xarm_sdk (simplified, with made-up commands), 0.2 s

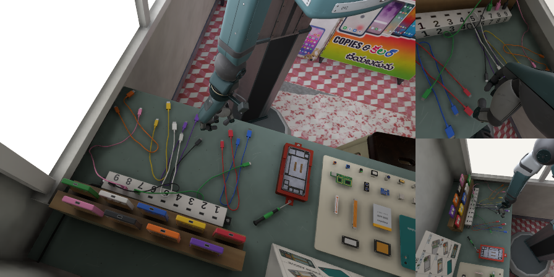R 232 -361 892, 19 46 -87, -15 -86 -48, 10, tips 17 29 106, 17 65 108, 6 44 74. Base. Camera 567 -595 1599, -39 22 -89, 36 93 7
arm.set_servo_cartesian([232.0, -361.0, 892.0, -150.9, -5.3, -12.8])
arm.set_gripper_position(91)
arm.move_thumb(17.3, 29.1, 106.1)
arm.move_index(17.5, 65.0, 107.7)
arm.move_middle(6.3, 43.8, 74.0)
base.move(0.0, 0.0, 0.0)

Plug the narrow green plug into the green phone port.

arm.set_servo_cartesian([232.8, -360.4, 891.7, -150.1, -5.1, -13.9])
arm.move_thumb(17.3, 28.9, 106.2)
arm.move_index(17.2, 65.1, 107.7)
arm.move_middle(6.3, 43.9, 74.0)
base.move(-0.2, 0.0, 0.0)
